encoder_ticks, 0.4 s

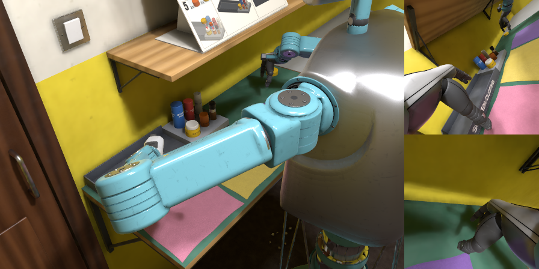R joints 26 50 -28 108 18 -76 79, 524 -373 79, 19 13 -97, 74 -67 6, 39, tips 15 10 124, 15 84 126, 6 44 74. L joints 98 75 -125 117 15 -3 61, 459 244 117, 27 -26 -93, -68 63 -37, 96, tips 15 12 123, 21 -106 124, 4 -106 125. Torso joints 336. Base. Camera -217 738 813, 57 -57 -60, -75 -66 -9
2343,2622,1734,3274,2257,1180,2951,39,15,10,124,15,84,126,6,44,74,3161,2896,628,3377,2220,2011,2738,96,15,12,123,21,-106,124,4,-106,125,336,0,0,2048

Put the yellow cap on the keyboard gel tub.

2351,2643,1778,3144,2304,1276,2908,62,15,-9,124,15,98,126,6,44,75,3161,2895,627,3377,2221,2011,2738,96,15,12,123,21,-106,124,4,-106,125,336,0,0,2048
